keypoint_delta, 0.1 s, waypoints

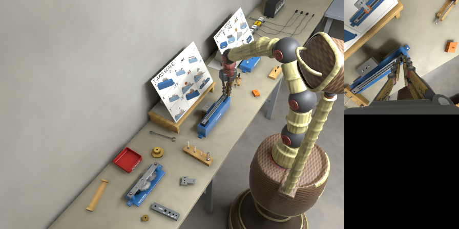R 239 1337 1340, -1 100 1, 94 0 35, 8. Base. Camera 1472, -5 75 66, 100 7 0

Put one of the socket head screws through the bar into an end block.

R500512500507500503492500497 B500499500
